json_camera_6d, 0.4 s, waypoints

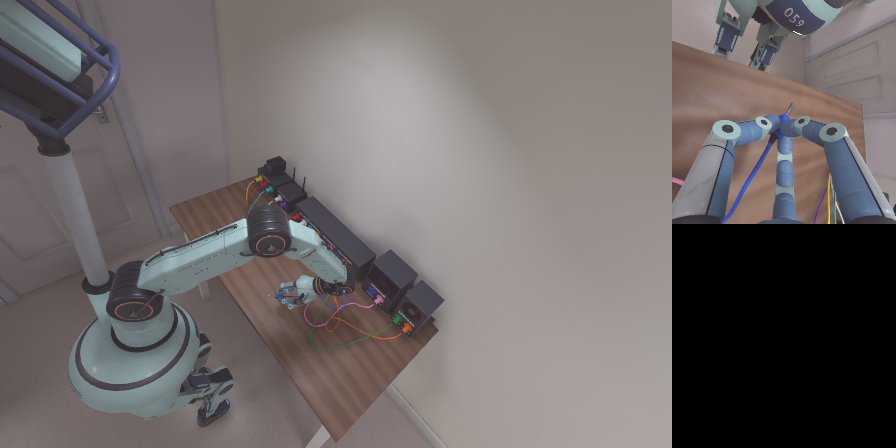R -197 252 1089, -88 28 37, -17 -94 31, 5, tips 0 -13 145, 3 2 140, -12 8 145. Base. Camera 1889, 18 -67 -72
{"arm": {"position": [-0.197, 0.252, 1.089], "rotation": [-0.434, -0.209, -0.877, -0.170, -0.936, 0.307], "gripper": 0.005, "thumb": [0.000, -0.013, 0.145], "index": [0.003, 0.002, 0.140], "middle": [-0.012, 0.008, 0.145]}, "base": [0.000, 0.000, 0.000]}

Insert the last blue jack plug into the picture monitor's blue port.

{"arm": {"position": [-0.158, 0.238, 1.067], "rotation": [-0.522, -0.354, -0.776, 0.108, -0.930, 0.351], "gripper": 0.000, "thumb": [0.000, 0.004, 0.135], "index": [-0.005, -0.003, 0.135], "middle": [0.009, -0.011, 0.127]}, "base": [-0.001, 0.000, 0.000]}
